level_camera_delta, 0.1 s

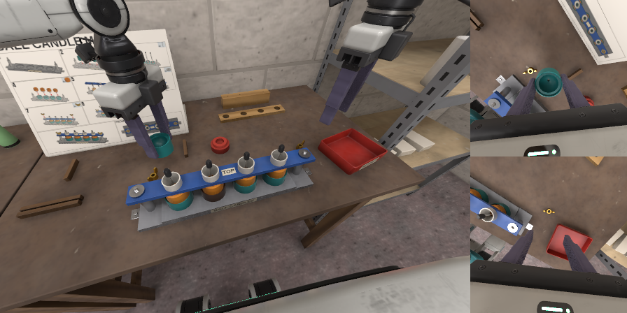R 237 218 340, 0 100 0, 76 0 65, 70. L -191 290 305, -1 100 0, 24 1 97, 57. Base. Camera 1171, 0 74 67, 100 0 0

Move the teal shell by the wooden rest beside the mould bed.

R500500500 L551515495500500499490 B500500500
